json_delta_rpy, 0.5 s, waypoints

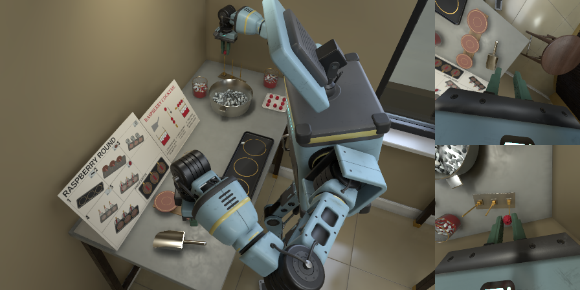R 325 -772 1020, 1 2 -100, 91 -41 0, 19. L 415 332 1183, 0 0 -100, -1 100 0, 27. Base. Camera 353 790 1970, 0 -68 -74, -100 -2 1

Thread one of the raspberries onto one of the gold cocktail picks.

{"right": {"position": {"x": 4.4, "y": -2.8, "z": -26.9}, "rotation": {"roll": -0.1, "pitch": 0.1, "yaw": 0.1}, "grip": 0.15}, "left": {"position": {"x": 0.2, "y": -0.1, "z": 0.0}}, "base": {"forward": -0.1, "left": 0.1, "turn_left": 0.0}}
